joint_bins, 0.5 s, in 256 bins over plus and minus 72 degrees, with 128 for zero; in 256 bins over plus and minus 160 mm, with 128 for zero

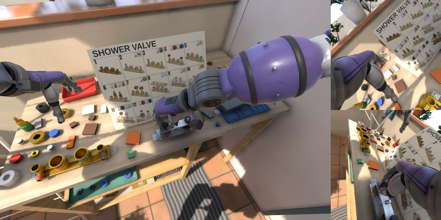R joints 130 33 -125 117 64 -26 32, 437 -1 71, 0 0 -100, 40 92 0, 17, tips 19 31 125, 24 64 126, 6 62 125, -10 41 58. L joints 79 83 -48 134 59 -71 53, 445 285 177, 0 0 -100, -100 0 0, 96, tips 15 12 123, 21 -106 124, 4 -106 125, -13 -107 122. Torso joints 394. Base. Head 0 52. Camera 174 0 487, 62 0 -78, 0 -100 0

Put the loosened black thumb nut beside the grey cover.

128 127 127 126 135 130 118 6 126 128 128 128 128 128 128 129 128 128 129 127 127 128 127 128 127 128 128 255 128 128 128 128 128 128 128 128 128 128 128 128 130 128 128 128 128 128
